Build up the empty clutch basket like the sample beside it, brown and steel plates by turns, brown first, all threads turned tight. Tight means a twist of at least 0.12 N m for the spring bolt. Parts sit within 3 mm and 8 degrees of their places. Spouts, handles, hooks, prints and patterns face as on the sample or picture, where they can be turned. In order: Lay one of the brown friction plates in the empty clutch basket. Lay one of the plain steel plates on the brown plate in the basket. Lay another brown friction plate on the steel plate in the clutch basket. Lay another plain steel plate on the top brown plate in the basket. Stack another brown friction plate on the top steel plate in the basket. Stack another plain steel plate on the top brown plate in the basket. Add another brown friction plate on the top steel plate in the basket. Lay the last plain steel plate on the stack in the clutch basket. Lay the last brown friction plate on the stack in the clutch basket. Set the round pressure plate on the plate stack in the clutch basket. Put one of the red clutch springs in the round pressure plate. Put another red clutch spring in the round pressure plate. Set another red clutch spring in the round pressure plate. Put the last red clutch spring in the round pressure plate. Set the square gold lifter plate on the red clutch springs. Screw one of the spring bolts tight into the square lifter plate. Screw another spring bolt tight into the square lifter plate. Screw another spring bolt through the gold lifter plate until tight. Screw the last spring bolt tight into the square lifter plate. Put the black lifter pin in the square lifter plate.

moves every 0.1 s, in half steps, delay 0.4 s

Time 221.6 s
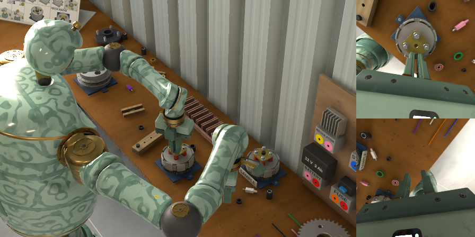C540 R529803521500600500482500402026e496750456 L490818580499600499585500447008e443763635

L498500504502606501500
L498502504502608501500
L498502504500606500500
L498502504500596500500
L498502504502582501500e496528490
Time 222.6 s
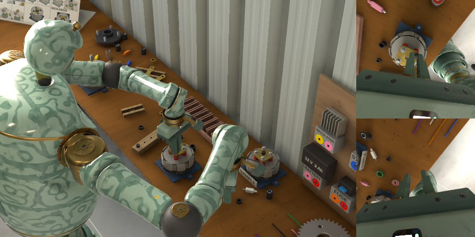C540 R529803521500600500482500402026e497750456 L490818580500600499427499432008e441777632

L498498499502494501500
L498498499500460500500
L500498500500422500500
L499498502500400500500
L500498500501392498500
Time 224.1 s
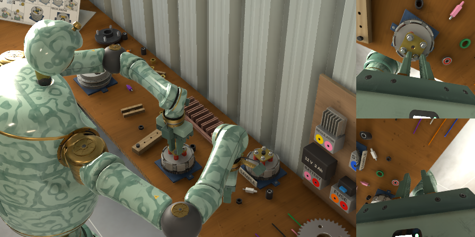C540 R529803521500600500482500402026e497750456 L490818581499600500589501455020e443761636

L498498499500390500500
L498498499500390500500
L498498499500390500500
L498498499498390499500
L500500500498388499500
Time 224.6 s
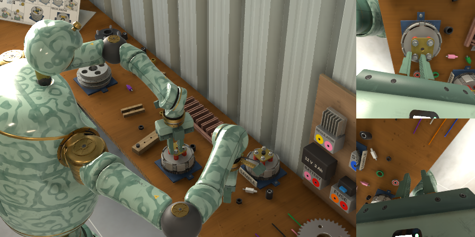C540 R529803521500600500482500402026e497750456 L490818581499600500578500563020e444752635

L500500500500388500500
L500498500500390500500
L498498499500390500500
L498498499498390499500
L499498502498392499500
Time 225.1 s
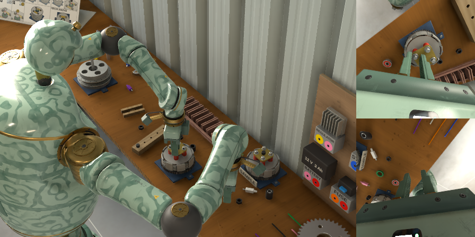C540 R529803521500600500482500402026e497750456 L490818581499600500484500599020e444743633

L499498502500406500500
L498500499500424500500
L498500499500456500500
L498498499500486500500
hold
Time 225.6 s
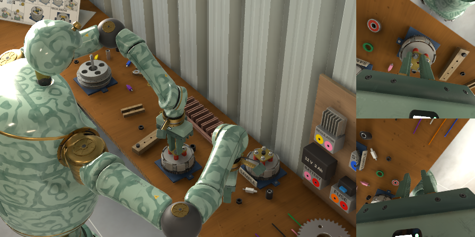C540 R529803521500600500482500402026e497750456 L490818581499600500413500550020e443734629

L500498500500500500480
hold
hold
L498500499
hold
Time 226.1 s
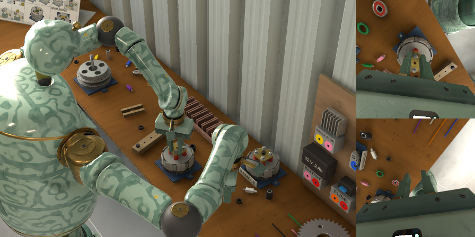C540 R529803521500600500482500402026e497750456 L490818581499600500405500532009e443732627

hold
L498500499500534500500
L498500499500568500500
L497500501500590500500
L497500501500604500500
L497500501500610500500
L497500501500610500500
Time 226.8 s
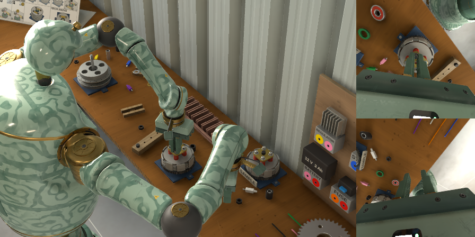C540 R529803521500600500482500402026e497750456 L490818581500600500421500561008e444734629

L497500501502612501500
L497500501502612501500
L497500503500610500500
L497500503500610500500
L497500503502612501500
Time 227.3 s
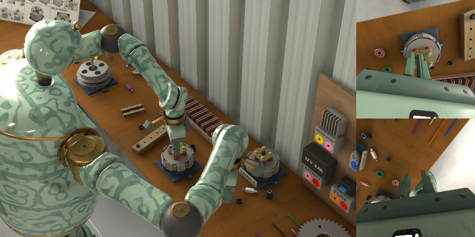C540 R529803521500600500482500402026e496750455 L490818580500600500511500599008e444744634

L497500503502612501500
L497500503502610501500
L498500504502610501500
L498500506502610501500
L498500506502610501500
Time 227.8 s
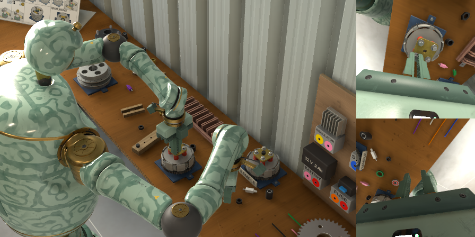C540 R529803521500600500482500402026e496750455 L490818580499600499587501550008e443754636

L498500506502610501500
L498500504503612499500
L498500504501612498500
L500500504500610500500
L500500504502610501500
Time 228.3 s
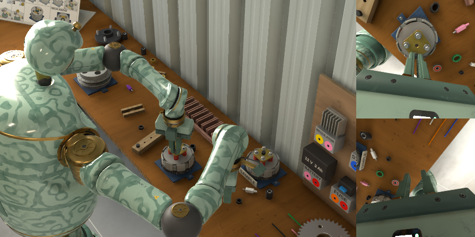C540 R529803521500600500482500402026e496750456 L490818580499600499587501451008e443763635

L500500504502610501500
L500500504500610500500
L500500504500608500500
L501500503501598498500e494532489
L499500502501584498500
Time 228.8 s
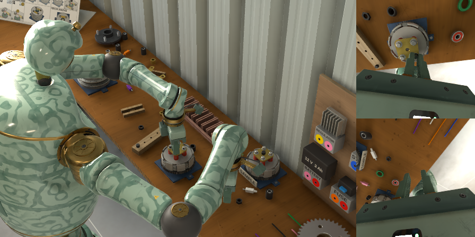C540 R529803521500600500482500402026e496750456 L490818580499600500492500400008e442770634

L499500502500558500500
L499500502500530500512
L499500502500512500500
hold
hold
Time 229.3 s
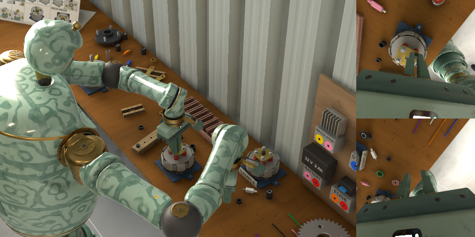C540 R529803521500600500482500402026e497750456 L490818581499600499427499432008e441777632

L498500499500492500500
L498500499500458500500
L500498500501422498500
L500498500501400498500
L500498500500392500500e505476509
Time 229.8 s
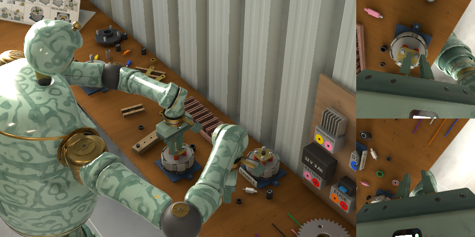C540 R529803521500600500482500402026e497750456 L490818581499600499426499433020e440777631

L498498499500390500500
L498498499500390500500
L500498500498390499500
L500498500498390499500
L498498499500390500500
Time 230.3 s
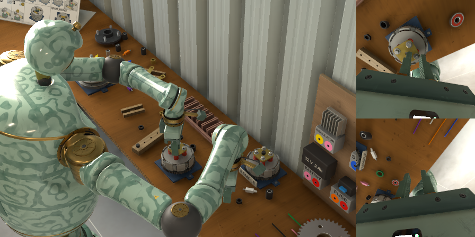C540 R529803521500600500482500402026e497750456 L490818581500600500517500401020e442771634

L498498499500390500500
L498498499500390500500
L499498502500388500500
L500498500500388500500
L500498500498390499500e503474499
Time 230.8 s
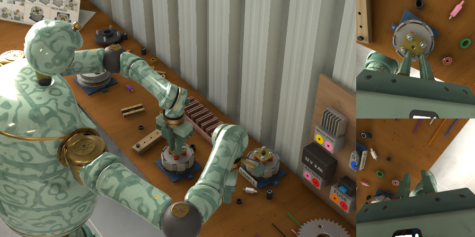C540 R529803521500600500482500402026e497750456 L490818581499600500593500464020e443761636

L498500499498390499500
L498500499500390500500
L498498499500390500500
L498498499500390500500
L500498500500390500500
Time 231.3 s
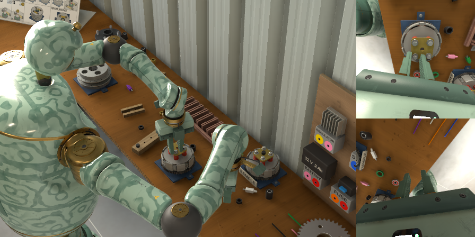C540 R529803521500600500482500402026e497750456 L490818581499600500578501563020e443753636

L500498500498390499500
L500498500498390499500
L498498499500388500500
L498498499500388500500
L498498499500392500500
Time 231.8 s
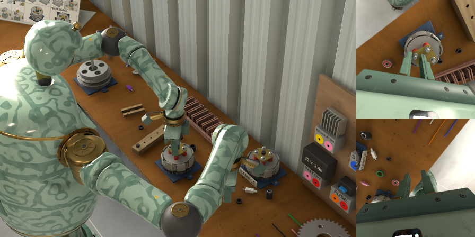C540 R529803521500600500482500402026e497750456 L490818581499600499485501599020e444744633

L500498500500406500500
L500500500500424500500
L498500499498456499500
L498498499
hold
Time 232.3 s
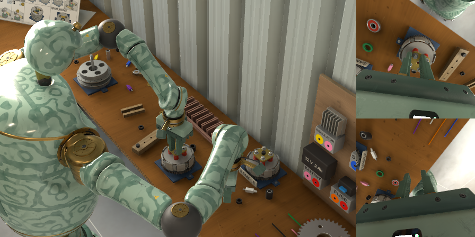C540 R529803521500600500482500402026e497750456 L490818581499600500410499544020e444734629

L500498500500500500480
hold
L498500499
hold
hold
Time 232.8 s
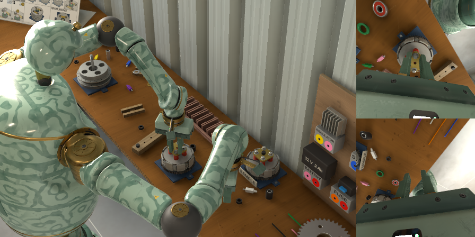C540 R529803521500600500482500402026e497750456 L490818581499600499405500532008e443732628

hold
L498500499500534500500
L498500499500568500500
L497500501500590500500
L497500501502604501500
L497500501502610501500
L497500501500612500500
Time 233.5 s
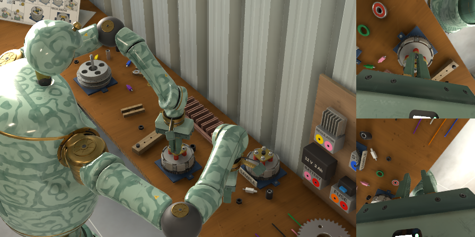C540 R529803521500600500482500402026e497750456 L490818581500600499412500548008e444735630

L497500501500612500500
L497500501500610500500
L497500503500610500500
L497500503502612501500
L497500503502612501500
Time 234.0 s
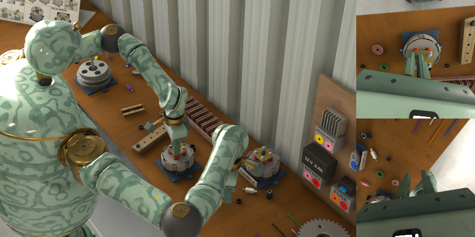C540 R529803521500600500481500402026e496750455 L490818581500600499501501600008e444745634

L497500503502610501500
L497500503502610501500
L498500504502610501500
L498500504500612500500
L498500504500612500500
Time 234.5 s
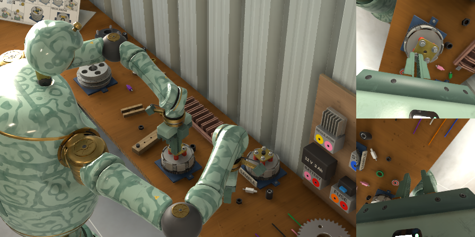C540 R529803521500600500482500402026e496750455 L490818580500600499586501550008e443755636

L498500506502610501500
L498500504502610501500
L498500504500610500500
L500500504501610498500
L500502504501610498500
